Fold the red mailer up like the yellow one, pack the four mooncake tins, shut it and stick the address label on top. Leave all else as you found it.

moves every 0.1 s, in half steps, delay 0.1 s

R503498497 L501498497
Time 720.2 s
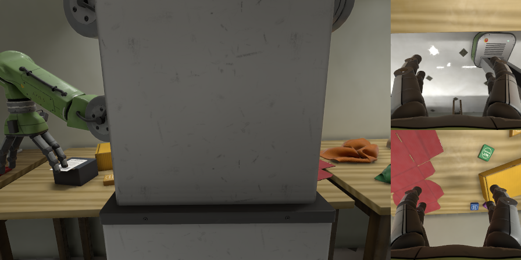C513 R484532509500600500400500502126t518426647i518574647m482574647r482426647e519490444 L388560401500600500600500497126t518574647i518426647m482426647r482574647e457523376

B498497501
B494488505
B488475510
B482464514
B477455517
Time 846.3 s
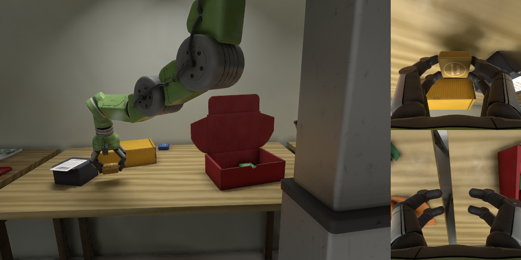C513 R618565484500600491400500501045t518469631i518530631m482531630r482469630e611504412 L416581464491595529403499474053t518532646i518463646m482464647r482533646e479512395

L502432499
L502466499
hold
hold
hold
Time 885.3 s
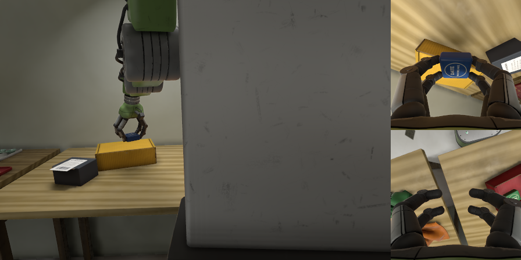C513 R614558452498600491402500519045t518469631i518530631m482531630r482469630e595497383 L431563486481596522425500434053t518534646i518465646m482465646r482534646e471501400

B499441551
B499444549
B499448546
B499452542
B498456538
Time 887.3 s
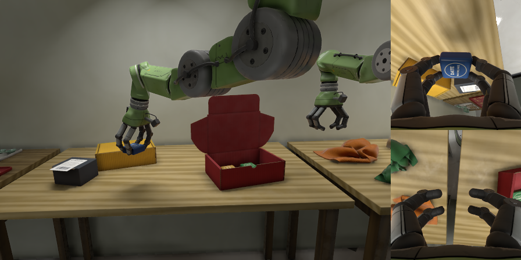C513 R625558473501600491401500489045t518469631i518530631m482531630r482469630e628497401 L449564451476596516444500417053t518534646i518465646m482465646r482534646e509503378

L608504513500520500500
L608506513500520500500
L607506514500520500500
L607508514500520500500
L607508514499520498500
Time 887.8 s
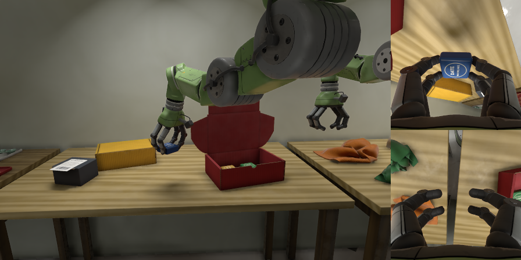C513 R625558473501600491401500489045t518469631i518530631m482531630r482469630e628497401 L479565455479595521429499429053t518534646i518465646m482466646r482534646e522507371

L607506514501520497500
L606504512502520499500
L607504514500520500500
L607506514499522498500
L604506512499522498500
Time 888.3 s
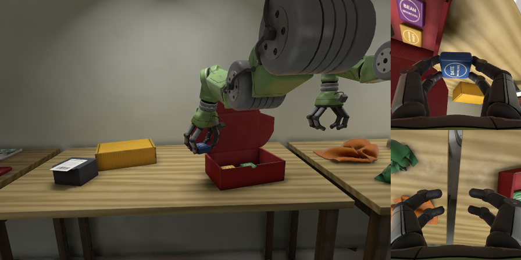C513 R625558473501600491401500489045t518469631i518530631m482531630r482469630e628497401 L508567460483596524417499444053t518534646i518465646m482466646r482534646e530508368

L604506512499520498500
L605506514499520498500
L605506514502520499500
L606506512502520499500
L606504512499520498500
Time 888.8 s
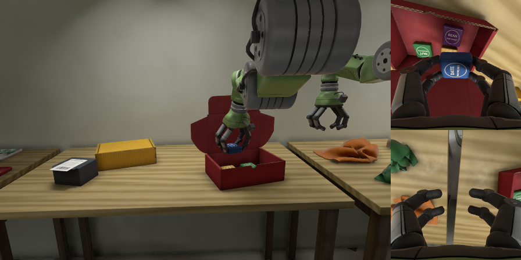C513 R625558473501600491401500489045t518469631i518530631m482531630r482469630e628497401 L537569464488596527408499461053t518534646i518465646m482466646r482534646e537509370

L604504512499520498500
L597506511501518497500
L561502506502512499500
hold
hold
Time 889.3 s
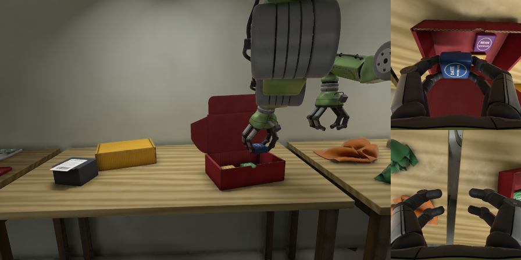C513 R626558473501600491401500489045t518469631i518530631m482531630r482469630e628497401 L557571467491596528404499473053t518534646i518465646m482466646r482534646e543508374

hold
L497498499499500498500i500521495
hold
L500522500
L498564501501500497500
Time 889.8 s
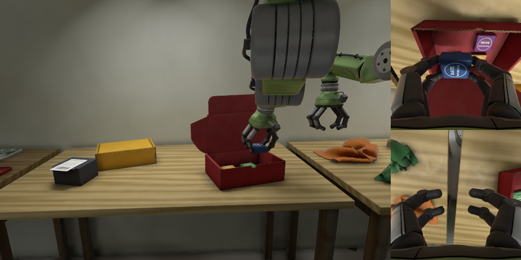C513 R625558473501600491401500489045t518469631i518530631m482531630r482469630e628497401 L557572467492596528404500473053t518534646i518465646m482466646r482534646e543508375

L498592501
L497594499
L499576498
L499546498
L499526496
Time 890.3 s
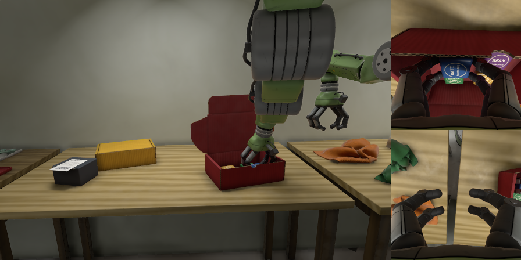C513 R625558473501600491401500489045t518469631i518530631m482531630r482469630e628497401 L557594467493596528404501473053t518534646i518465646m482466646r482534646e543513377

L499520496
L499516498
hold
hold
hold
hold
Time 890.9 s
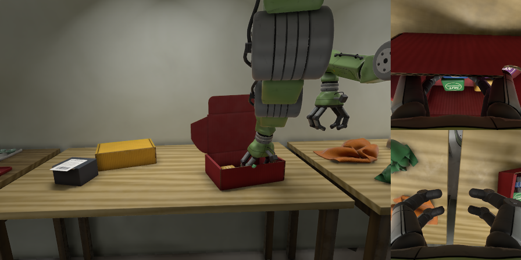C513 R626558473501600491401500489045t518469631i518530631m482531630r482469630e628497401 L557597467493596528404501473053t518534646i518465646m482466646r482534646e543514378

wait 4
Rt500499502i500502502m500502502r500498503
Rt500490510i500511510m500511510r500489510
Rt500475516i500527516m500526516r500473516
Rt500465514i500533514m500532514r500468514
Rt500470506i500528507m500528507r500472507
Rt500482501i500519501m500520501r500481501
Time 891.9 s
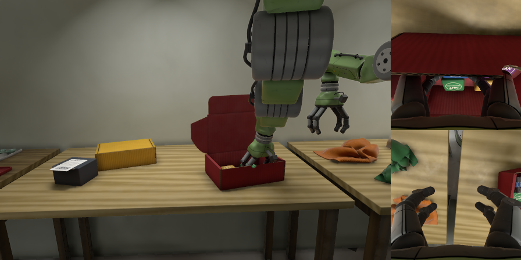C513 R626558473501600491401500489104t519440648i518560647m482560647r482440647e628497401 L557597467493596528404501473053t518534646i518465646m482466646r482534646e543514378

Rt500491498
Rt500496499
hold
Rt500499500
hold
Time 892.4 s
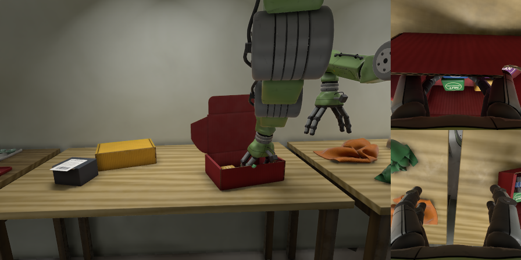C513 R626558473501600491401500489126t519426646i518574647m482574647r482426646e628497401 L557597467493596528404501473053t518534646i518465646m482466646r482534646e543514378

R493496503503492503500t500508500i500494500m500494500r500506500 Lt500493499i500511498m500511498r500489498
R483492511506480509500t500513500i500489500m500488500r500511500 Lt500501500i500501500m500501500r500499500
R476490516510470513500i500489500m500489500r500512500 Li500499500m500499500r500501500
R473488519510466515500t500509499i500490499m500489499r500511499 L497500499t500501500i500498500m500498500r500501500
R473488519510466513500t500506500i500490500m500489500r500511500 L497474499t500501500i500498500m500498500r500502500
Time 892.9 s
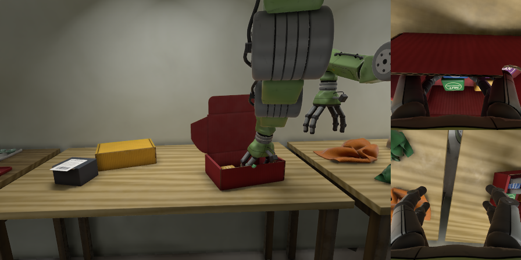C513 R622557476495600496404494472108t519439647i518563647m482563647r482438647e628498402 L557597467493596528404501473056t518536646i518464646m482464647r482536646e543514378

R473486519510468513500t500505500i500490499m500489500r500512500 L499430496t500503500i500498500m500498500r500502500
R473488519510468515500t500505500i500489500m500488500r500512500 L491400495500502500500t500505500i500496500m500496500r500505500
R475488519510468515500t500506500i500489500m500489500r500512500 L477394492500508500500
R475488519512468515500t500507500i500488500m500488500r500512500 L456408487504516499500
R473488519512466515500t500508500i500488500m500488500r500512500 L428428481506524498500
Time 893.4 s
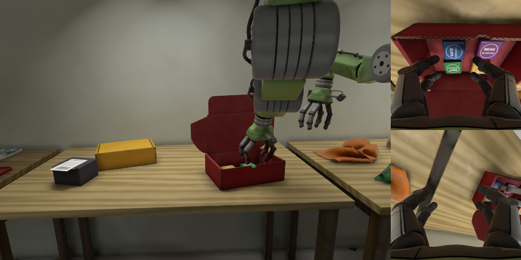C513 R614554482482598501419486443084t519448646i518547647m482546647r482455647e628499405 L553576467495595530403501477065t518540646i518460646m482460646r482540646e540510371

R473488519510466513500t500508500i500488500m500488500r500512500 L407448477505530496500
R473488519510468513500t500509500i500488500m500488500r500512500 L395464475507534495500
R473490519510468515500t500509500i500488500m500488500r500511500 L393474476509536496500
R473490519510468515500t500511500i500494500m500495500r500505500 L395478473509536496500
R474488521510468513500t500512500i500495500m500495500r500505500 L395478473507536497500
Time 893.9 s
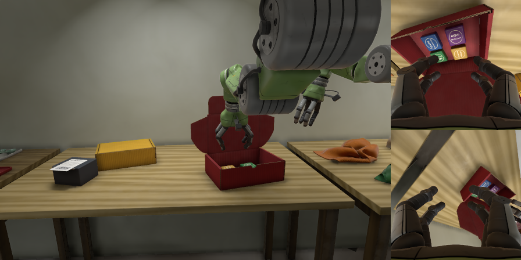C513 R606551489467594502446483418051t519462647i518529647m482528647r482472647e628499410 L525564460510592537401507511066t518541646i518459646m482459646r482541646e531510361

R476488520510468513500t500512500i500496500m500497500 L395480475507536497500
R476490520510468515500t500501500i500494499m500494499r500505499 L395480479509536496500
R474490521510468515500t500504499i500489498m500489498r500510498 L396480481509536496500
R474490521512468515500t500501500i500499500m500499500r500501500 L401478490507536497500
R476490520512466515500t500506499i500497499m500497499r500503499 L406478501507536497500
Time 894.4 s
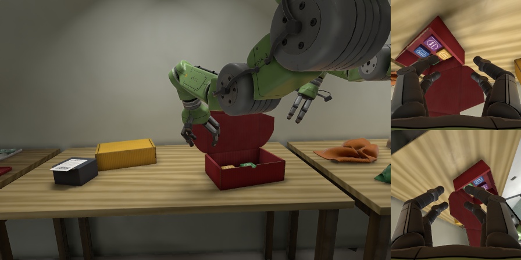C513 R599549494456590499473485405034t519471646i518521646m482521646r482479646e628497419 L500559455526589538409508542066t518541646i518459646m482459646r482541646e520508366

R476488520510466513500t500503501i500505501m500505501r500495501 L410480518509536496500
R474488521510468513500 L415480536509536496500
R476490520510470513500 L425478549507536497500
R477490518510470513500 L437476557508532499500
R479490517510470513500 L452476562508530499500
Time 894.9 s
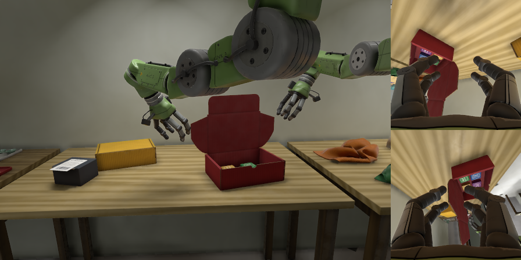C513 R592546500446584491505493400034t519475647i518525647m482524647r482476646e628493429 L477554464542585533430508571066t518541646i518459646m482459646r482541646e498497386

R479490517510470513500 L470476559510532498500
R481490516509474512500 L492472550510532498500
R488492509505484507500 L527472536510534498500
Re497490514 L558474522510534498500e510490535
R502496495501500502500 L587474508510536498500e533514517
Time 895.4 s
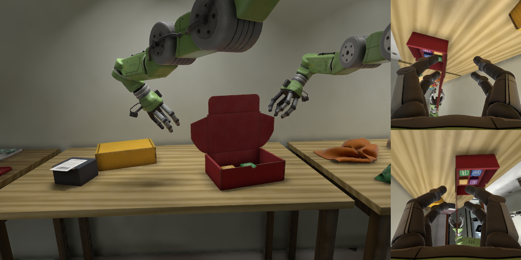C513 R586544505441579483527500404034t519475647i518525647m482525647r482475646e627488437 L476548477555580524456503590066t518541646i518459646m482459646r482541646e489484402

L592476500507532497500e537516511
L559484496506518498500e523504508
Re500508504 L522496496501506497500e507498506
hold
hold
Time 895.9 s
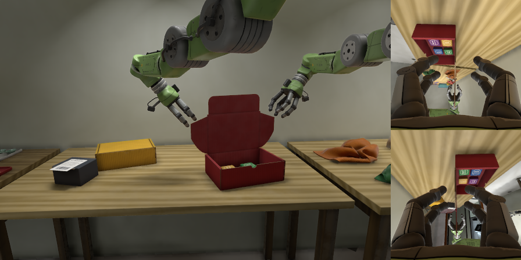C513 R587544504440579484527501404034t519475647i518525647m482525647r482475646e627489437 L491544478560578517473499596066t518541646i518459646m482459646r482541646e495486403

R497502497t500505499i500497500m500497500r500503500 L504502499t500497500i500503500m500503500r500497500
R495508493t500506499i500495500m500495500r500505500 L509506496t500495500i500505500m500505500r500495500
R495510493t500506500m500495500 L512508497t500495500
R493508494t500505500i500495500m500495500r500505500 L510508498t500495500i500505500m500505500r500495500
R491508495t500504500i500495500m500495500r500505500 L510508498t500495500i500505500m500505500r500495500
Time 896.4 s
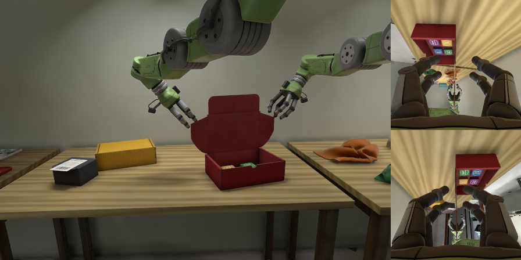C513 R585546504440579484527501404024t519481647i518521647m482520647r482479646e626490437 L492546478560578517473500596057t518536646i518463646m482463646r482537646e496487403

R491510495t500505500i500495500m500495500r500505500 L508508499t500495500i500505500m500505500r500495500
R493510494t500505500i500495500m500495500r500505500 L508508499t500495500i500505500m500505500r500495500
R493508494t500505500i500495500m500495500r500505500 L510508498501500502500t500495500i500504500m500505500r500495500
R493508494t500505500i500495500m500495500r500505500 L512508497t500495500i500505500m500505500r500495500
R493508492t500505500i500495500m500495500r500505500 L510508498t500495500i500504500m500505500r500495500
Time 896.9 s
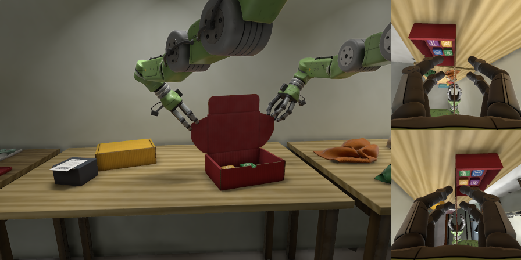C513 R583549504440579484527501404010t519489646i518514647m482514647r482486647e625492436 L494549479559579517473500596043t518529646i518470646m482470647r482530646e497489402

R491508493500502500500t500505500i500495500m500495500r500505500 L510508498t500495500i500504500m500505500r500495500
R491510495t500505500i500495500m500495500r500505500 L510508498t500495500i500504500m500505500r500495500
R491510495t500499500i500495500m500495500r500505500 L510508498t500496500i500504500m500505500r500495500
R493508494t500501500i500499500m500499500r500503500 L510508498t500496500i500504500m500505500r500495500
R493510492t500507497i500491496m500491496r500508496 L510508498500498500500t500496500i500504500m500505500r500495500
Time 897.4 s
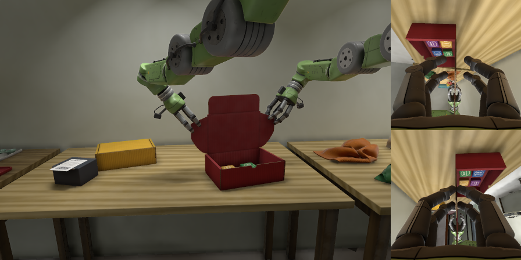C513 R581552503440579484526501403001t519492647i518509647m482508647r482492647e624494435 L496552479559579517473499596030t518522646i518476646m482477647r482523646e498491403

R491512493t500514493i500483491m500483491r500516491 L508508499t500496500i500504500m500505500r500495500
R491512493t500517491i500477487m500477487r500522487 L507508497t500496500i500504500m500505500r500495500
R488514492i500478488m500478488r500521489 L508508499t500496500i500504500m500505500r500495500
R488518492499500498500r500520489 L508510499t500496500i500504500m500505500r500495500
R486522491i500479489m500479489 L507508501t500496500i500504500m500505500r500495500
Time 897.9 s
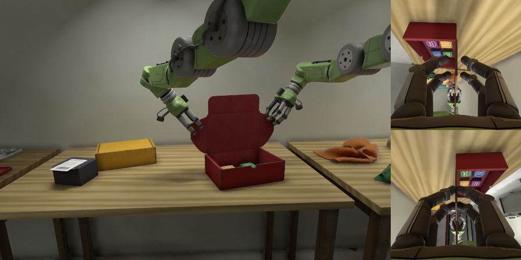C513 R579553502440579485526501403000t518495646i518507646m482507646r482494645e623494435 L499555480559579517473499596018t518515646i518481646m482484647r482516647e500493403

L504506500t500496500i500504500m500505500r500495500
L500502500t500496500i500504500m500505500r500495500
Lt500496500i500504500m500505500r500495500
Lt500496500i500504500m500505500r500495500
Lt500496500i500504500m500505500r500499500
